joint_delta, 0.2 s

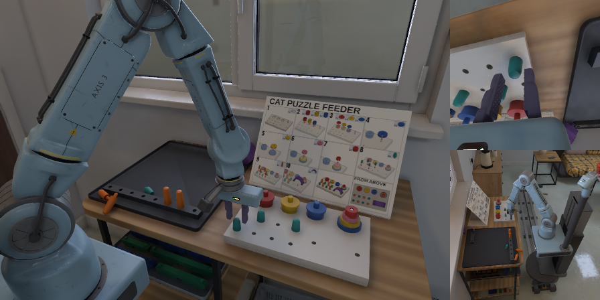R joints 34 31 -3 130 -2 21 -44, 374 -227 66, 1 -1 -100, 0 100 -1, 30. Torso joints 494. Base. Camera -156 -474 532, 81 39 -44, 42 -91 -3

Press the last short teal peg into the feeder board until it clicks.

R474471497490496550513500 B500500500
